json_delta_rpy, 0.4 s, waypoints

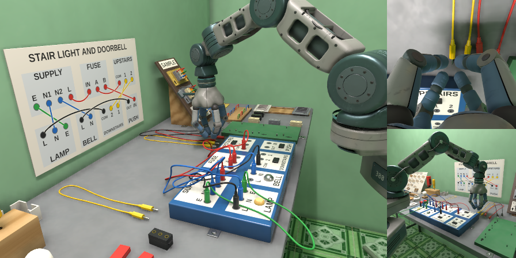R 439 -451 57, -5 3 -100, -98 -22 4, 20, tips 0 -19 157, 20 0 158, 0 20 158, -20 0 158. Base. Camera 651 449 396, -16 -93 -33, -98 18 -5

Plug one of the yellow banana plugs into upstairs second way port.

{"arm": {"position": {"x": 5.8, "y": -4.3, "z": -32.5}, "rotation": {"roll": 6.3, "pitch": 9.3, "yaw": 2.3}, "thumb": {"thumb_x": 0.0, "thumb_y": 0.5, "thumb_z": -0.5}, "index": {"index_x": 0.0, "index_y": 0.0, "index_z": -0.6}, "middle": {"middle_x": 0.0, "middle_y": -0.4, "middle_z": -0.1}, "ring": {"ring_x": 0.0, "ring_y": 0.0, "ring_z": -0.6}}}
